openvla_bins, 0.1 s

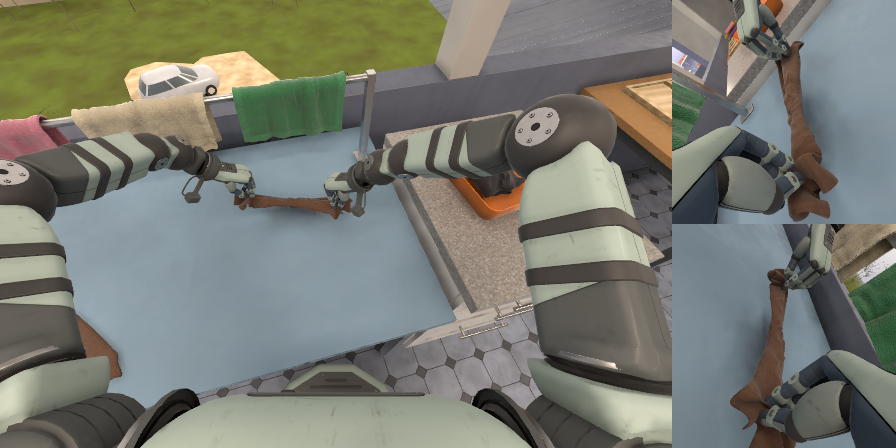R 2 -52 725, 0 54 84, -84 -46 30, 0, tips 13 30 105, 18 42 105, 3 42 105, -10 38 102. L -239 -76 744, 0 52 85, -93 32 -20, 0, tips 18 -40 101, 19 -51 107, 5 -40 104, -10 -38 102. Base. Head 0 57. Camera 1477, 0 -54 -84

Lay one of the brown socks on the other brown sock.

135 134 119 128 132 133 0 128 128 128 128 128 128 128 128 128 128 128 128 136 129 121 128 130 135 0 128 128 128 128 128 128 128 128 128 128 128 128 128 128 128 128 128
